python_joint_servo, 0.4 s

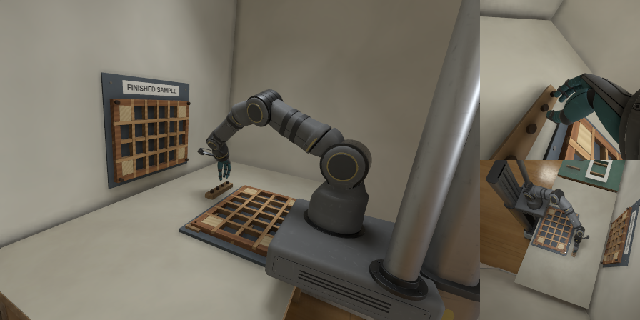R joints 8 60 -23 69 -22 43 88, 544 -292 867, 0 0 -100, -1 -100 0, 28, tips 13 19 104, 20 60 105, 5 59 105. Torso joints 580. Base. Camera 71 606 1236, 39 -88 -27, -90 -43 9
arm.servo_j([0.132, 1.044, -0.406, 1.211, -0.384, 0.755, 1.530])
arm.gripper.move(0.028)
arm.move_thumb(0.013, 0.019, 0.104)
arm.move_index(0.020, 0.060, 0.105)
arm.move_middle(0.005, 0.059, 0.105)
torso.move(0.580)
base.move(0.000, 0.000, 0.000)

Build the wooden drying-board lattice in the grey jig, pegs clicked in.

arm.servo_j([0.132, 1.059, -0.407, 1.195, -0.380, 0.764, 1.542])
arm.move_index(0.020, 0.059, 0.105)
